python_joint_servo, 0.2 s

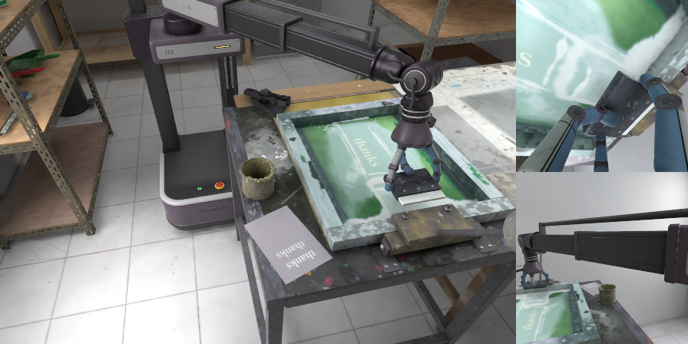R joints -34 219 248 -8 -79 35, 860 504 72, 23 0 -97, 97 0 23, 89, tips 0 17 123, 62 33 150, -62 34 150. Torso joints 589. Camera 1415 21 678, -72 13 -68, 20 98 -2
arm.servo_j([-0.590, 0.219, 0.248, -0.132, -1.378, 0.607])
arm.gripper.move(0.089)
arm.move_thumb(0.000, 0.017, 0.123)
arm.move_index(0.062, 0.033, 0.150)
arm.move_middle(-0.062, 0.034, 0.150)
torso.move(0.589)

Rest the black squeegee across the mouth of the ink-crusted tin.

arm.servo_j([-0.590, 0.219, 0.248, -0.131, -1.380, 0.606])
arm.gripper.move(0.074)
arm.move_thumb(0.000, 0.017, 0.122)
arm.move_index(0.053, 0.031, 0.152)
arm.move_middle(-0.053, 0.032, 0.152)
torso.move(0.617)
